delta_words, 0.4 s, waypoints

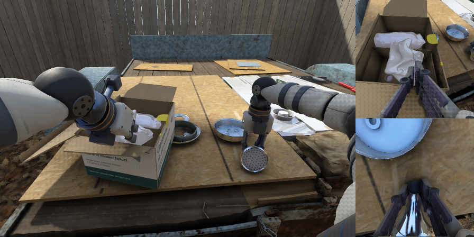R 254 412 539, 0 100 0, 99 0 -13, 28. L -116 246 398, 13 69 71, 98 0 -17, 2. Camera 486, 0 46 89, 100 0 0

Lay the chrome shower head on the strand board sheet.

R tipaway 0 open 14 L right 0 tipaway 0 open 25
